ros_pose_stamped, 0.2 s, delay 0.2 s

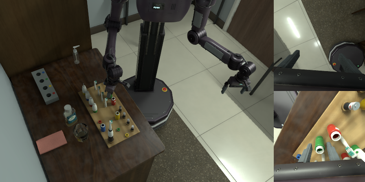R 353 -282 54, -6 -14 -99, 94 -34 0, 40. L 376 457 106, 0 0 -100, 0 -100 0, 110. Base. Camera 1217 -239 1256, -59 8 -80, 4 100 7
right_pose: {position: {x: 0.3532, y: -0.2818, z: 0.0543}, orientation: {x: 0.815, y: 0.574, z: -0.064, w: 0.043}}
right_gripper: {position: 0.0404}
left_pose: {position: {x: 0.3758, y: 0.4571, z: 0.1061}, orientation: {x: 1.000, y: 0.000, z: -0.001, w: 0.000}}
left_gripper: {position: 0.1100}
base: {forward: 0.0000, left: 0.0000, turn_left: 0.000}

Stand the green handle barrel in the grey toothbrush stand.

right_pose: {position: {x: 0.3540, y: -0.2814, z: 0.0508}, orientation: {x: 0.815, y: 0.574, z: -0.064, w: 0.043}}
right_gripper: {position: 0.0144}
left_pose: {position: {x: 0.3756, y: 0.4575, z: 0.1059}, orientation: {x: 1.000, y: 0.000, z: -0.001, w: 0.000}}
